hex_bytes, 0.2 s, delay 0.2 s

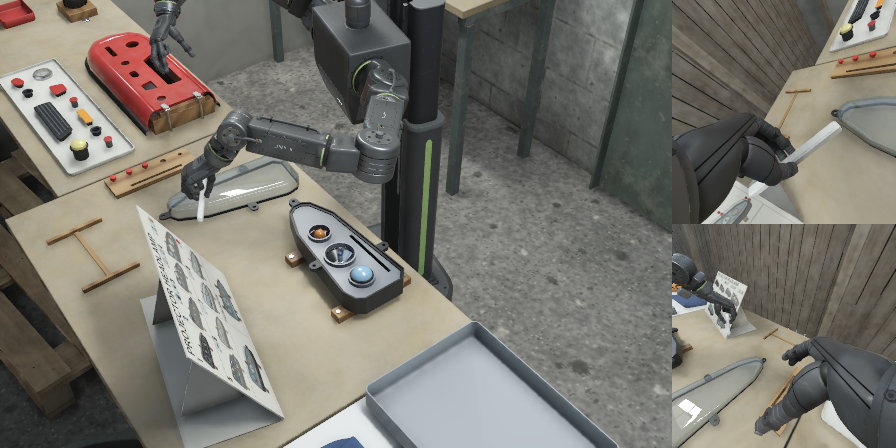R -419 1032 1762, 43 84 -34, -63 0 -78, 79, tips 13 -6 104, 20 85 106, 6 86 105, -9 34 55, -18 33 50. L -329 1146 1380, 0 100 1, 100 0 8, 8, tips 13 -29 104, 20 -49 106, 5 -49 105, -9 -35 47, -18 -35 43. Base. Camera 1311, -2 67 74, 100 3 0

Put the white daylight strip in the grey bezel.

80080080080080080003E800800800800800800800800800800800800800800800800800800800800800FFF800800800800800800800800800800800800800800800800800800
